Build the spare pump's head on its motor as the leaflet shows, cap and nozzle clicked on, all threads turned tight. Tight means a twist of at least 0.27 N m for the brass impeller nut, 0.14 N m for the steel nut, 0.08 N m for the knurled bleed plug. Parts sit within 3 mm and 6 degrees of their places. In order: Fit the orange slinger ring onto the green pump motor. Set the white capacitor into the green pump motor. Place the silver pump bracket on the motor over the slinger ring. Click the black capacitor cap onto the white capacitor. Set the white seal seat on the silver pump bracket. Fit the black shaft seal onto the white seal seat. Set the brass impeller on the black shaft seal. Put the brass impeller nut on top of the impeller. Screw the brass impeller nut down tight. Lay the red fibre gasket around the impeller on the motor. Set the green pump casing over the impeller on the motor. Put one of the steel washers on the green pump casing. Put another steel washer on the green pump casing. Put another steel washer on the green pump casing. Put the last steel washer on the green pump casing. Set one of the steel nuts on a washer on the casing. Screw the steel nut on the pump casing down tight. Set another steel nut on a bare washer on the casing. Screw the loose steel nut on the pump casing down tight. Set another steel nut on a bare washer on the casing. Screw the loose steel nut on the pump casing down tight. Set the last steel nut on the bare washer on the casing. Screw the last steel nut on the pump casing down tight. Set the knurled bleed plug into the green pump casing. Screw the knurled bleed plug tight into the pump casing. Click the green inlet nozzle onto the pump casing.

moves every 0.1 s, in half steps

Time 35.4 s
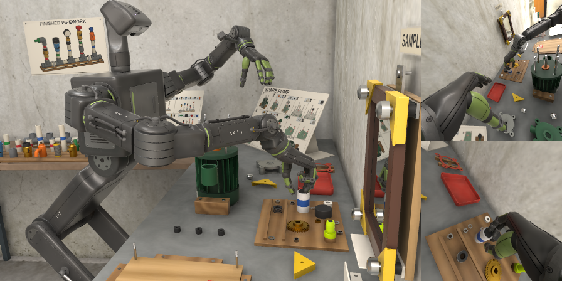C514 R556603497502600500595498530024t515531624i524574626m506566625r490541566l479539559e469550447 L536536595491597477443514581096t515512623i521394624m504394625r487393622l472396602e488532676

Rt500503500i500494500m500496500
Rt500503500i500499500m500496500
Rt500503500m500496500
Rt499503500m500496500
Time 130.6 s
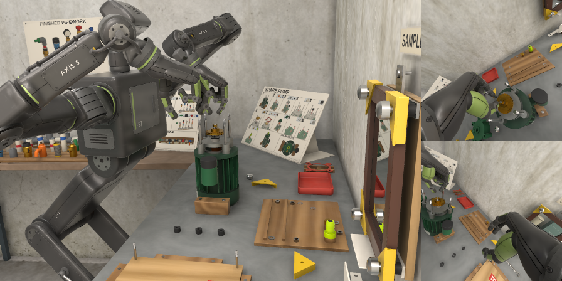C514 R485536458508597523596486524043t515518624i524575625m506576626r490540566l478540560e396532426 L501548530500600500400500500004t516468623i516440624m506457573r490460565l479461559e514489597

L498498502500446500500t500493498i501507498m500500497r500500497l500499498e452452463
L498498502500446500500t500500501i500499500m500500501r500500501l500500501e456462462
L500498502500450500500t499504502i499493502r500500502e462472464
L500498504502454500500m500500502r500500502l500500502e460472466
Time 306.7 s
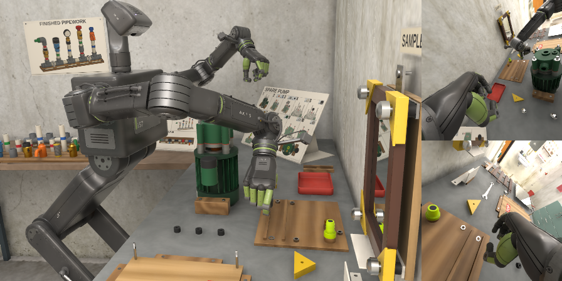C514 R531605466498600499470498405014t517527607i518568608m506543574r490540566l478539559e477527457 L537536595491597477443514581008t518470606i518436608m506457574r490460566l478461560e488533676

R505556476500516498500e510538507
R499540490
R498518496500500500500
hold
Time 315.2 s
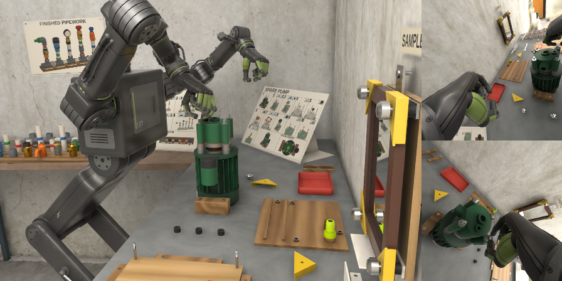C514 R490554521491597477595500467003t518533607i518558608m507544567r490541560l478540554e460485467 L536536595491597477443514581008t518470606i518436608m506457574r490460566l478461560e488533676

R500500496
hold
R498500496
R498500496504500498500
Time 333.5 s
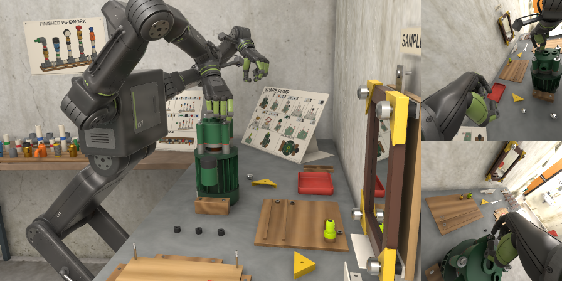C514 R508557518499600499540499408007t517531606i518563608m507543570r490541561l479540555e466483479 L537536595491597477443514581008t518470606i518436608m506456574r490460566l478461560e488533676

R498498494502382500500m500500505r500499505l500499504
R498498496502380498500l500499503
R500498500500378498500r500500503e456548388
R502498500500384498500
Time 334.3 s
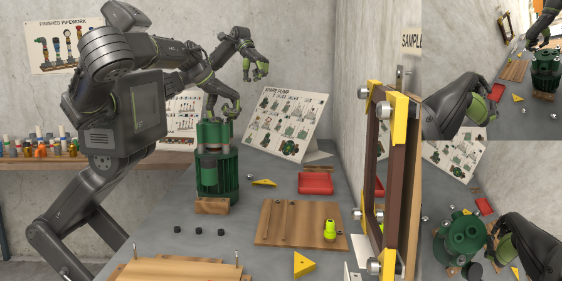C514 R508557517499600499592502538007t518531607i518563608m507543574r490541566l478539559e449503442 L536536595491597477443514581008t518470606i518436608m506456574r490460566l478461560e488533676

R500498500500438500500
R500498500500440498500e501536482
R500500498500440498500l500500501
R498500498500440500500
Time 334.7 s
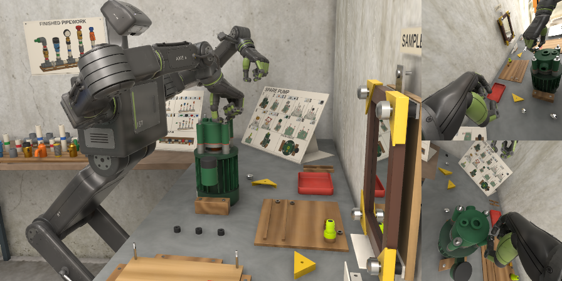C514 R508557518499600499566501575007t518531607i518563608m507543574r490541566l478539559e450511438 L536536595491597477443514581008t518470606i518436608m506456574r490460566l478461560e488533676

R498500500500440500500
R500498500500434500500
R500498500500412500500e553556519
R498500500500390500500
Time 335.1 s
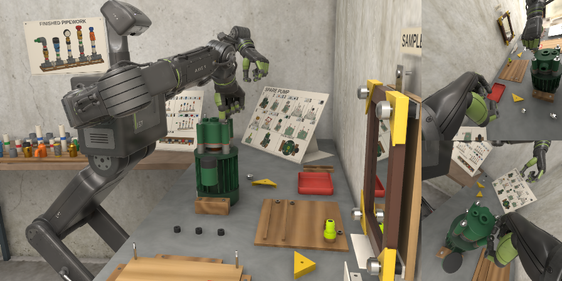C514 R508557518499600499514501599007t518531607i518563608m507543574r490541566l478539560e457521439 L536536595491597477443514581008t518470606i518436608m506456574r490460566l478461560e488533676

R498500500500380500500
R498498502500380500500
R496498502500380500500e574502580
R494498500500378498500t500505500i500495500e567488586
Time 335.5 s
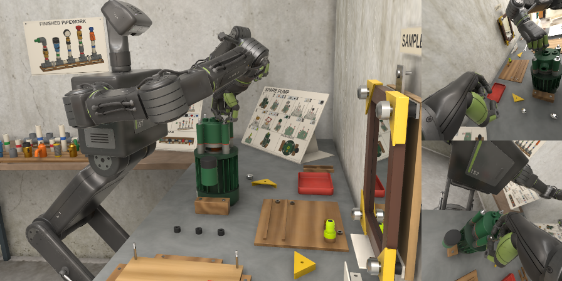C514 R508557519499600500432499573007t518531607i518563608m507543574r490541566l478539560e474528453 L537536595491597477443514581008t518470606i518436608m506456574r490460566l478461560e488533676

R494498500498378498500e553466587
R494500500498390498500i500495500e536442580
R496498500498434498500t500498500i500497500
R496498498498490498500t500501498i501497498l501500499e501482510
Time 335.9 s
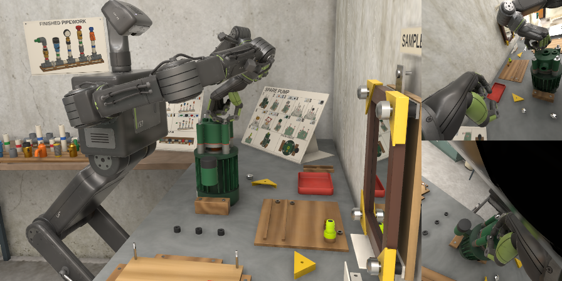C514 R508557519499600500402499521003t518533607i518559609m507543574r490541566l478539560e482520467 L537537595491597477443514581008t518470606i518436608m506456574r490460566l478461560e488533676

R498500496498550498500t500504496i501495496m500500497r500500497l501500497e480492469
R500498494498596500500t500508496i501493496
R500498494498618500500i501494497m500500497
R500498494500622500500t501507497i501492496m500500497r500500497l501500497
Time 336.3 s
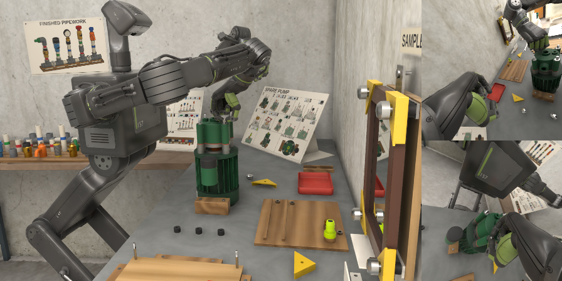C514 R508558519499600499437500577001t517534605i518558608m507543571r490540563l479539557e475519456 L537536595491597477443514581008t518470606i518436608m506456574r490460566l478461560e488533676

R500496496500622498500m500500497e420480420
R498496496500622498500m500500497r500500497
R498496496500616498500m500500497r500500497l500500498e415458447
R496496496502612500500
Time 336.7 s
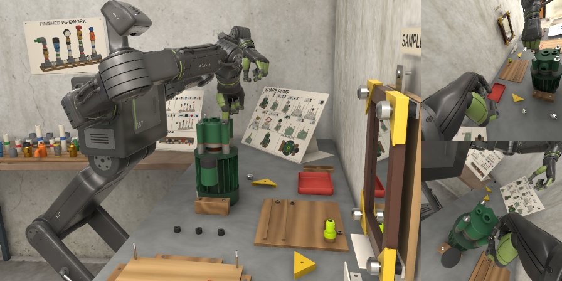C514 R509558518499600498519502598001t517535605i518558608m507543567r491540559l479539554e458514442 L536536595491597477443514581008t518470606i518436608m506456574r490460566l478461560e488533676

R496496496502592498500m500500497r500501497l500501498e437444483
R496496498502574498500
R496496498502564498500
R496496498502562498500t502507498m500501498r499501499l500501499e465438518
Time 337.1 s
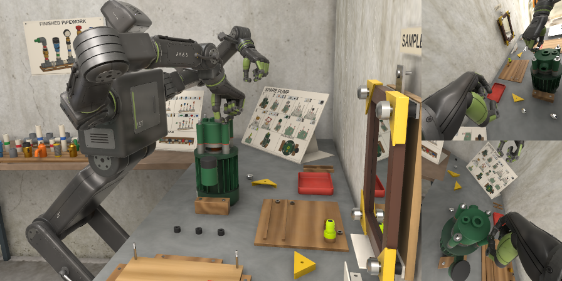C514 R509558517498600499567502574001t517535605i518558608m507543564r491541557l479540552e447503440 L537536595491597477443514581008t518470606i518436608m506456574r490460566l478461560e488533676

R494496498500560498500
R494496500500560500500
R494496500500560500500m500501499r500501499l500501499
R494496500498562498500
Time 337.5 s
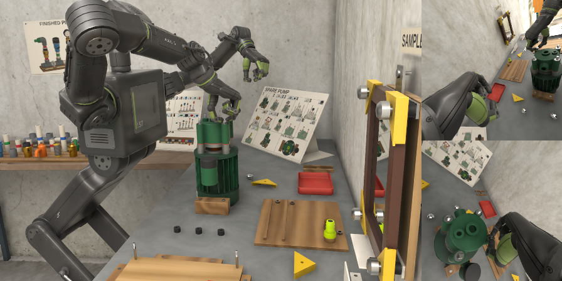C514 R508557517498600500593502537001t517535606i518558608m507545563r490542556l478541551e443490447 L537536595491597477443514581008t518470606i518436608m506456574r490460566l478461560e488533676

R494498500498572498500
R494498500500586500500e505428586
R494498500500596500500
R494498500498608500500
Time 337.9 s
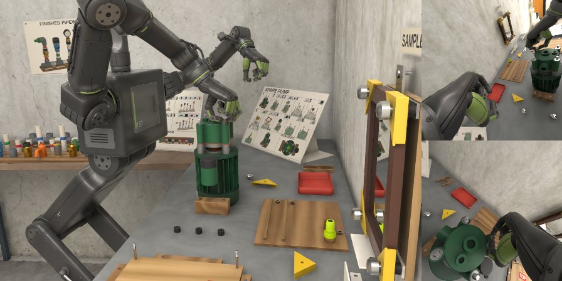C514 R508557517499600500597502474001t517535606i518558608m507545562r490542556l478542551e444476464 L536536595491597477443514581008t518470606i518436608m506456574r490460566l478461560e488533676

R494498500498618498500e554478601
R496496500498622498500e573506584
R496496500498604500500
R496496500498558500500
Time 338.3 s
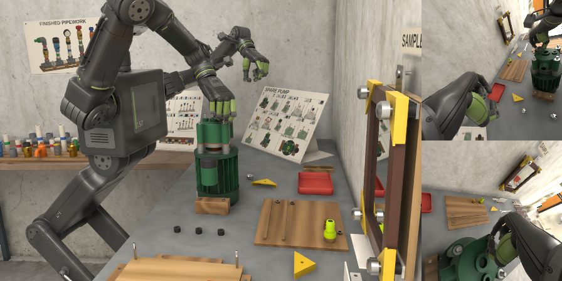C514 R507557517499600500550500413001t517535606i518558608m507545562r490542556l478542551e455474482 L537536595491597477443514581008t518470606i518436608m506456574r490460566l478461560e488533676

hold
hold
hold
R498498500498550500500
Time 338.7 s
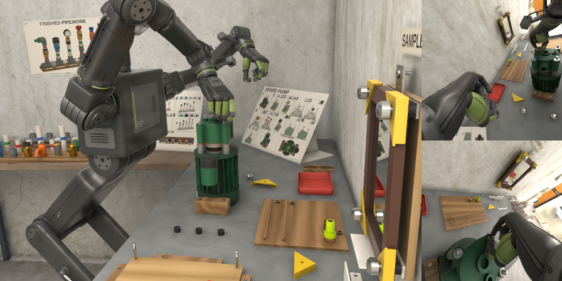C514 R507557517499600500544500410001t517535606i518558608m507545562r490542556l478542551e456474484 L536536595491597477443514581008t518470606i518436608m506456574r490460566l478461560e488533676

R498498500498592500500t502504498i502493496
R498496502498568500500t500502499i500498499e530516536
Rt500499500i500501500
Rt500496501i499503500
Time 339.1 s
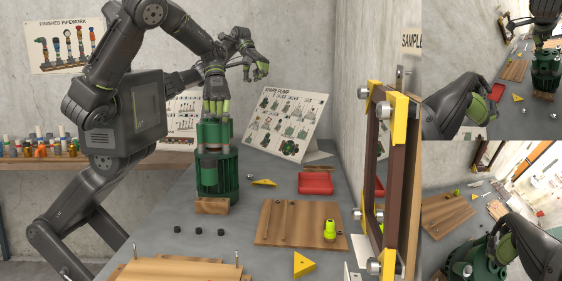C514 R507557518499600499505499400003t517534606i518559609m507545562r490542556l478542551e462476491 L537536595491597477443514581008t518470606i518436608m506456574r490460566l478461560e488533676

Rt500496500i500503499
hold
Rt500500499i500502500m500499503r500499502l500499502
Rm500498507r500499504l500499503
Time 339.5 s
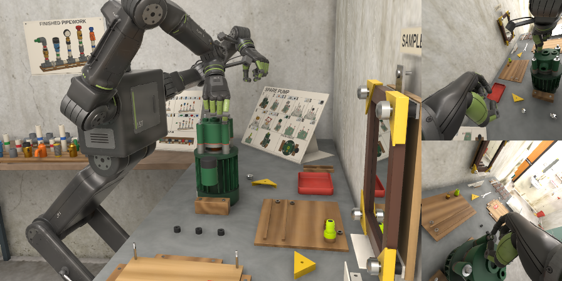C514 R507556518499600499506499400007t517531606i518562608m507545564r490542557l478541552e462476491 L536536595491597477443514581008t518470606i518436608m506456574r490460566l478461560e488533676

Rt501500500i500501500m500499508r500497505l501497504
R498500496m499499507r500499506l501498505
Rt500499501m499500505l500500503
R498500498m500500504r500501503l500500503
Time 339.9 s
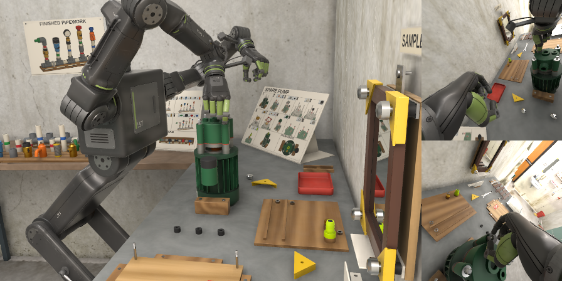C514 R507557517499600499506499400007t518531606i518563608m506543572r490540563l478540557e462476491 L536536595491597477443514581008t518470606i518436608m506456574r490460566l478461560e488533676

Rr500500502
Rr500500502l500500502
Rr500500502
R500498498502474500500l500500501
R500498496502428500500
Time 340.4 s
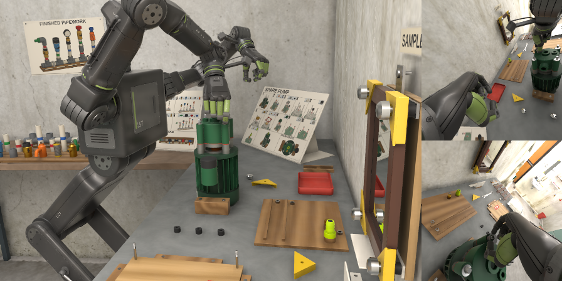C514 R507557518499600499513499401008t517531607i518563608m507543574r490540566l478539559e461476489 L537536595491597477443514581008t518470606i518436608m506456574r490460566l478461560e488533676

R498498494500394500500e466496424
R498498496500382500500
R498500498500378498500e460524390
R500500498502378498500
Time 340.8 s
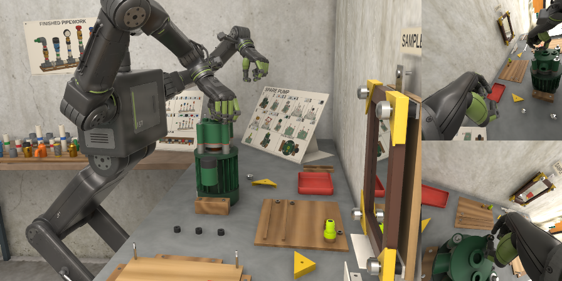C514 R508557517499600499582500442008t517531607i518563608m507543574r490540566l478539559e453478470 L536536595491597477443514581008t518470606i518436608m506456574r490460566l478461560e488533676

R500498500502384500500e462556384
R502498498500394500500
R502498500500404498500
R502498500502418498500
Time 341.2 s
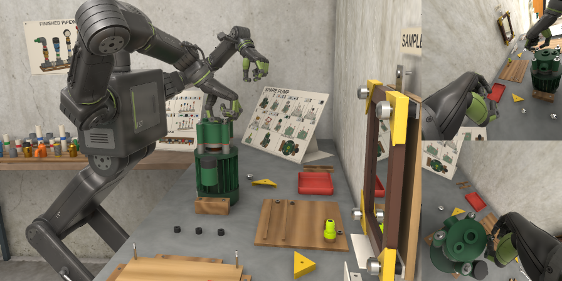C514 R508557517499600499599501510008t517531607i518563608m507543574r490540566l478539559e447491448 L536536595491597477443514581008t518470606i518436608m506456574r490460566l478461560e488533676

R500498498502434500500e492548458
R500498498500440500500
R500498498500440498500
R500500498500440498500
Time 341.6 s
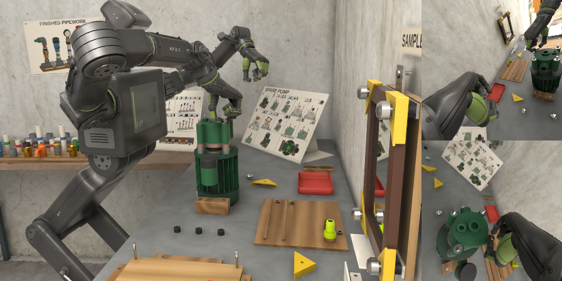C514 R508557517499600499579501562008t517531607i518563608m507543574r490540566l478539559e446502440 L536536595491597477443514581008t518470606i518436608m506456574r490460566l478461560e488533676

R498500498500440500500
R498498498500440500500
R498498500500436500500e532544500
R498500500500418500500
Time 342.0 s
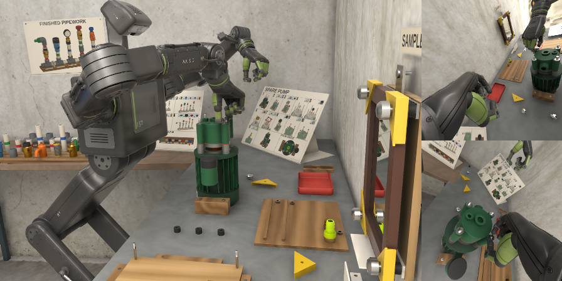C514 R508557518499600499549501587008t517531607i518563608m507543574r490540566l478539559e452512438 L536536595491597477443514581008t518470606i518436608m506456574r490460566l478461560e488533676

R498500500500400500500e566546528
R500500502500388500500
R498498502500380498500e584528564
R496500502500380498500
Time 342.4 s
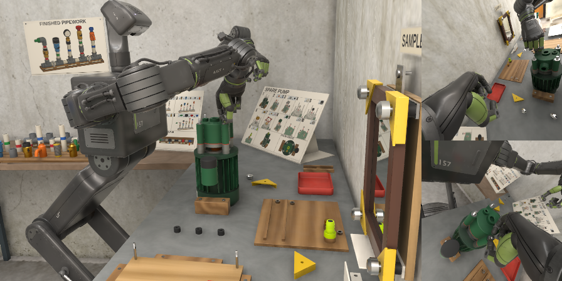C514 R508558518499600499466500594008t517531607i518563608m507543574r490540566l478539559e467521447 L537536595491597477443514581008t518470606i518436608m506456574r490460566l478461560e488533676

R496498500500380498500t500504500i500496500e575508584
R494500500498378500500t500505500i500495500
R494498500498382500500i500495500e551482587
R496500500498418500500t500500499i501495500e527470561
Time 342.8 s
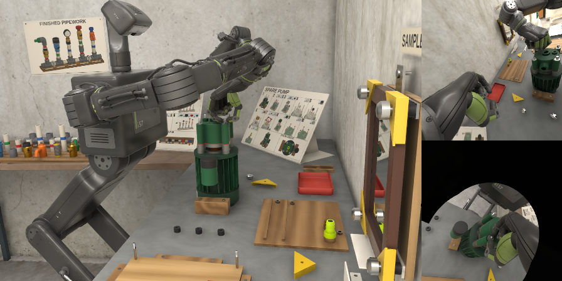C514 R508557519499600500409499542003t517534607i518560608m507543574r490540566l478539559e481522464 L537536595491597477443514581008t518470606i518436608m506456574r490460566l478461560e488533676

R496498498498470498500t500498499i500499499
R498498496498534498500t500502497i501496497m500500499r500500499l501500499
R500500494498588498500t500506497i501494496m500500497r500500497l501500497e467494446
R502500494498614500500t501508497
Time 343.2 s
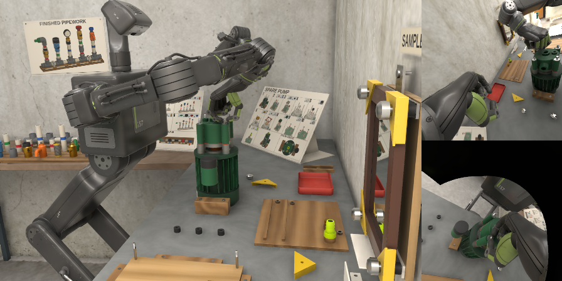C514 R508558519499600499412499547002t517534605i518558607m507543573r490540565l479539558e478519461 L536537595491597477443514581008t518470606i518436608m506456574r490460566l478461560e488533676

R502498496500620500500i501492497m500500497r500500497e431484418
R500498496500622500500m500500497r500500497l501500498
R500498494500624498500m500500497l501501498
R498500494500618498500m500500497r500500497l500501498e413460443
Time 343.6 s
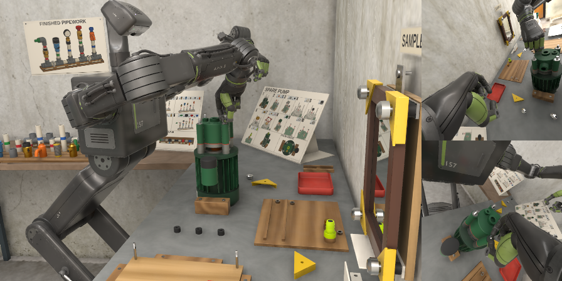C514 R509558518499600498481501598002t518534606i518558608m507544569r490540561l479539555e463515445 L536536595491597477443514581008t518470606i518436608m506456574r490460566l478461560e488533676

R498500494500616498500i502492495m500500497r500500497l500500498
R496498496502600500500
R496498496502578500500m500500497r500501497l500500498e448446495
R496498496502564500500
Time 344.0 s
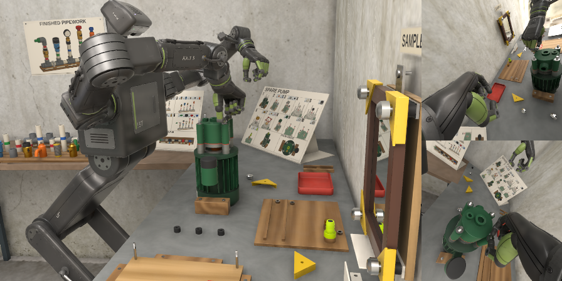C514 R509558518498600499551502586001t517535606i519558608m507544566r491540558l479540553e449504440 L537536595491597477443514581008t518470606i518436608m506456574r490460566l478461560e488533676

R494498498500560498500
R494498498500560498500m500501498r499501499l500501499e468430532
R494498498500562500500
R494498498500562500500
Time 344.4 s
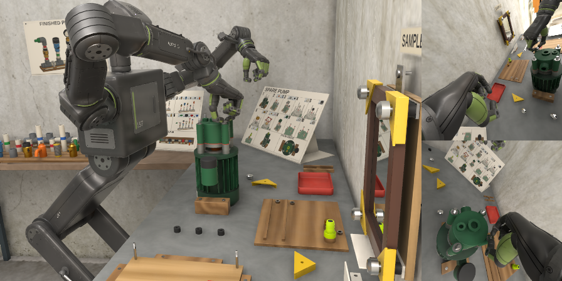C514 R509558517498600499583502555002t517535606i519558608m507544563r490542557l478541552e442490446 L537536595491597477443514581008t518470606i518436608m506456574r490460566l478461560e488533676

R494500498500560498500r500501499l500501499
R494500498498568498500
R494500498498580500500
R494500498500588500500e520456577
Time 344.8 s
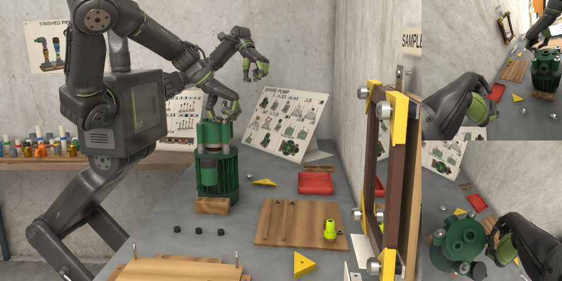C514 R508557517499600499599501515002t518535606i519558608m507545563r490542556l478542551e440477460 L536536595491597477443514581008t518470606i518436608m506456574r490460566l478461560e488533676

R494498500500600500500e540474576
R494498500500614500500e559486585
R494498500498622500500e576506578
R494498500498618500500
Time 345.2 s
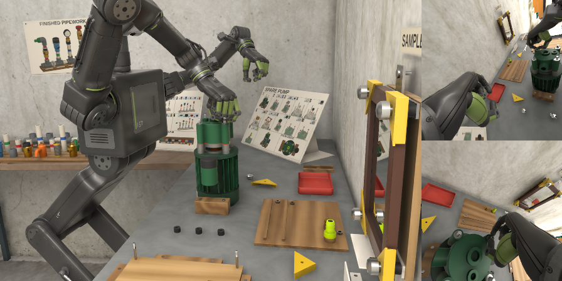C514 R508557517499600500574501433002t518535606i519558608m507545563r490543556l478542551e452474476 L536536595491597477443514581008t518470606i518436608m506456574r490460566l478461560e488533676

R496498500498576500500
R496498500498530498500
hold
hold
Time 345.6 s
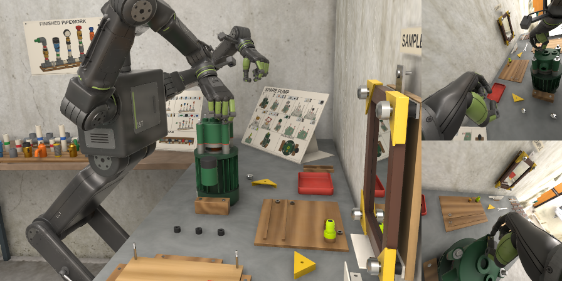C514 R507557517500600499548499412002t518534606i519558608m507545563r490543556l478542551e456474483 L536536595491597477443514581008t518470606i518436608m506456574r490460566l478461560e488533676

R498498500500550500500
R498498502500592500500t501504498i501494496
R498498502500568500500t500502499i500498499
R498498500500524500500t500499500i500501500
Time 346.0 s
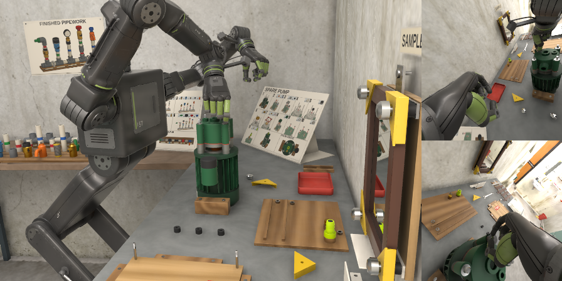C514 R507557518499600499507499400002t518535606i519559608m507545563r490543556l478542551e461476491 L537536595491597477443514581008t518470606i518436608m506456574r490460566l478461560e488533676

Rt500496500i500503500
Rt500496501
Rt500497500
Rt500500501i499502500m500499504r500500503l500499503
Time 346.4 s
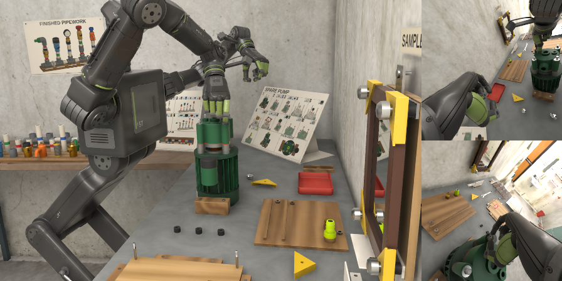C514 R507557517499600499505499400007t518531606i519561608m507545563r490543556l478542551e461476491 L536536595491597477443514581008t518470606i518436608m506456574r490460566l478461560e488533676

R500500498500492500500m500500506r500499504
R500500496500452500500m500500506r500498507l501498506
R500498496502406500500m499500506l500499504
R498498496502384500500m499499505r500500504l500500503e461500410
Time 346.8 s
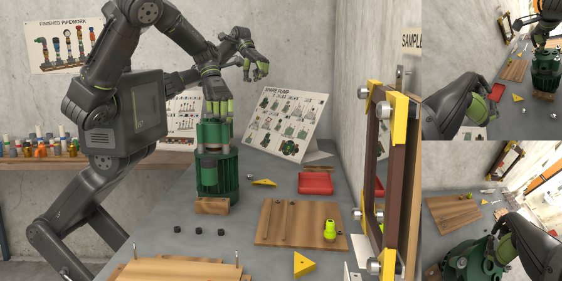C514 R508557517499600499539500408007t518532607i518563608m507544570r490541562l478540556e458475484 L537537595491597477443514581008t518470606i518436608m506456574r490460566l478461560e488533676

R498500496500380500500r500500503l500499503
R500498498500380498500m500500502e462532386
R502498500502382498500r500499502l501499502
R500498500502390500500m500500501e466562390
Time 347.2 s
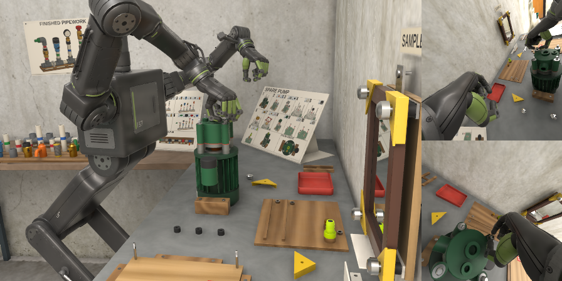C514 R508557517499600499596501472007t518531607i518563608m506543573r490540565l478539559e450482460 L536536595491597477443514581008t518470606i518436608m506456574r490460566l478461560e488533676

R500500498500398500500m500500501
R500498498500412498500
R502498498502426498500e487554449
R500498498502436500500
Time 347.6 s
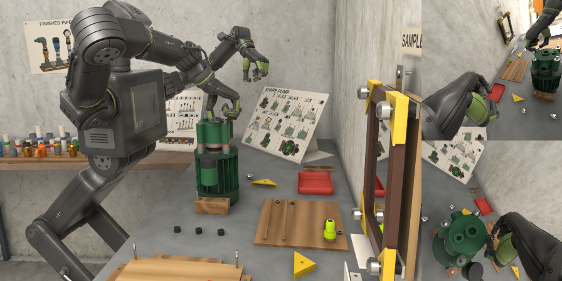C514 R508558517499600499593501537007t518531607i518563608m506543574r490540566l479539559e445495444 L536536595491597477443514581008t518470606i518436608m506456574r490460566l478461560e488533676

R500498500500440500500
R500498500500440498500
R500500498500438498500
R500500498500438500500
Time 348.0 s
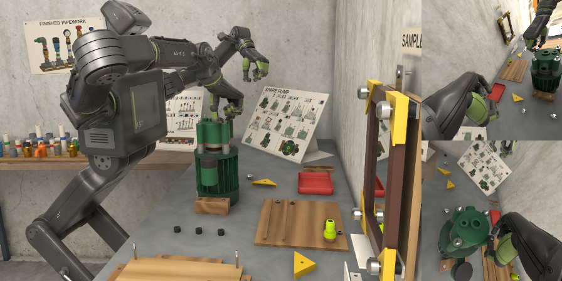C514 R508558518499600499571501570007t518531607i518563608m506543574r490540566l479539559e448506439 L536536595491597477443514581008t518470606i518436608m506456574r490460566l478461560e488533676

R498500498500440500500e528540498
R498498500500430500500
R498498500498410500500
R498500500500394500500e572548534
